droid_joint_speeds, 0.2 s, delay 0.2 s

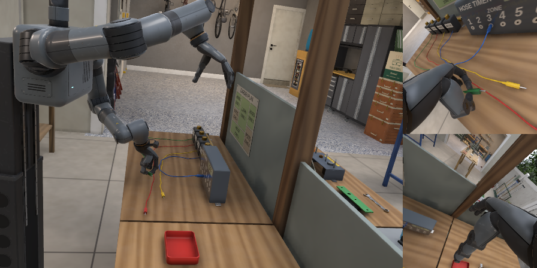R joints 95 44 -62 86 -111 88 -119, 585 21 511, 0 0 -100, 100 0 0, 96, tips 17 -13 122, 29 106 123, 6 107 125, -18 107 121. L joints -1 32 -54 115 -4 -100 125, 366 155 59, -5 -21 -98, -36 -91 22, 0, tips 16 -34 107, 25 -55 108, 6 -45 63, -13 -42 57. Torso joints 868. Base. Camera 588 -1210 705, -1 95 -30, 99 5 13

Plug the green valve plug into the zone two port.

[0.00, 0.01, 0.00, 0.01, 0.00, 0.00, 0.00, 0.00, 0.000, 0.000, 0.000, 0.000, 0.000, 0.000, 0.000, 0.000, 0.000, 0.000, 0.000, 0.000, 0.04, -0.18, 0.45, -0.11, 0.34, -0.21, 0.17, 0.99, 0.000, 0.000, 0.000, 0.000, 0.000, 0.000, 0.000, 0.000, 0.000, 0.000, 0.000, 0.000, 0.000, 0.000, 0.000, 0.00]
